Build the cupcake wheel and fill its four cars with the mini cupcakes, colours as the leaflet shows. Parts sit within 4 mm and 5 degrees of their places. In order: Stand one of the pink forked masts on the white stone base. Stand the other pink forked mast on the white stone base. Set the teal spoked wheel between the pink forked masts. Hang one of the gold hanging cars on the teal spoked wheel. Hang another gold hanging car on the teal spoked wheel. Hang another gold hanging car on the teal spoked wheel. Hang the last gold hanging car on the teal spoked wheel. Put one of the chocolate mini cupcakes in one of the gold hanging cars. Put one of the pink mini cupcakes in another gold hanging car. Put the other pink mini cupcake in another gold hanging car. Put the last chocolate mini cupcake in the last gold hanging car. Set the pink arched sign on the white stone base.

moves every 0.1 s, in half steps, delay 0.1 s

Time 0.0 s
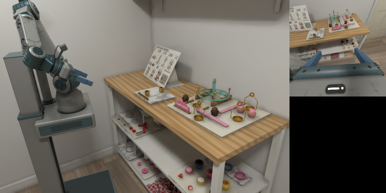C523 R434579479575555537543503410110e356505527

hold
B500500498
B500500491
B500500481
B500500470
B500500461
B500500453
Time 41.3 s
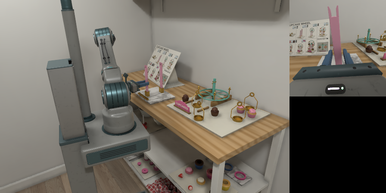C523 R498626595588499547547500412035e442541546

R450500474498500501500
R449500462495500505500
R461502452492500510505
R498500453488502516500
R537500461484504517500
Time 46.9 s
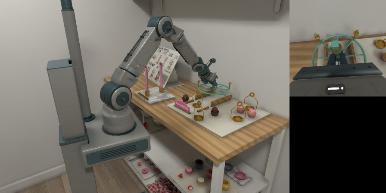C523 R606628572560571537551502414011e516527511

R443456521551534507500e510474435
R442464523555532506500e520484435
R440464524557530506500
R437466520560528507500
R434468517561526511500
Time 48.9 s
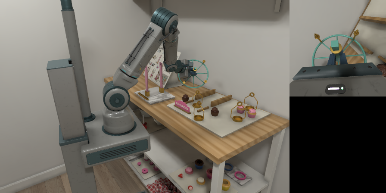C523 R576608581574541553497581442011e520521489

hold
R489498499507504504500
R477496500515510511500
R465492501521514515500
R459490500524518521500
R457492501525520525500
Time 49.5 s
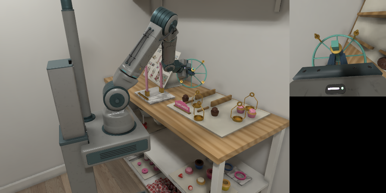C523 R572607581575541553489586449011e519520489

R457490501523520525500
R457492501521520526500
R459492500522522527500
R459490502520522528500
R461490502518522528500
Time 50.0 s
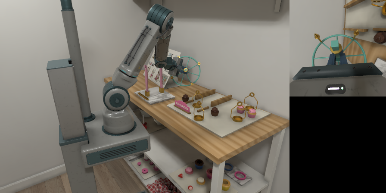C523 R561605581574547548462588472011e515517489

R459492502516522529500
R459492502516524529500
R460492504515524527500
R460490504515526527500
R458490505517526527500e492494500
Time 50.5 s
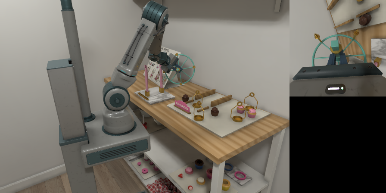C523 R551603582570559540437578495011e510514489

R456490505517526525500
R458490505517526525500
R456488507517528525500
R455488510518528522500
R455486512520528520500
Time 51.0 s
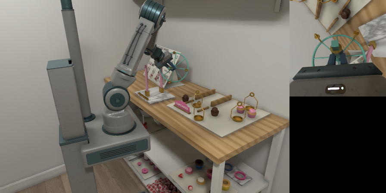C523 R541601583565568534424563519011e507512490

R455486516521528517500
R455484516523528517500
R457484519525528516500
R460484521524528514500
R461484525524528512500
